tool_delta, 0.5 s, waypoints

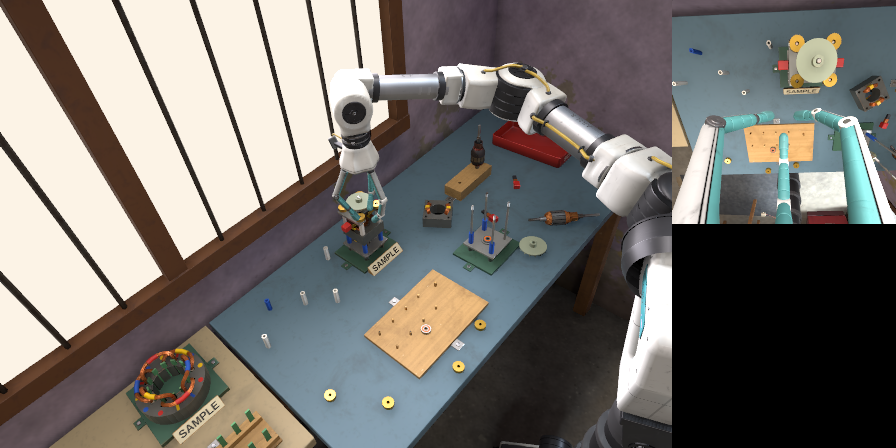R -44 772 851, 0 100 -1, 98 0 20, 35, tips 0 -24 200, 20 12 199, -21 11 199. Base. Camera 1004, -10 68 73, 99 15 0

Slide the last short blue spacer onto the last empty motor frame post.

R497498499499501500501t500500500i500500500m500500500 B549577628
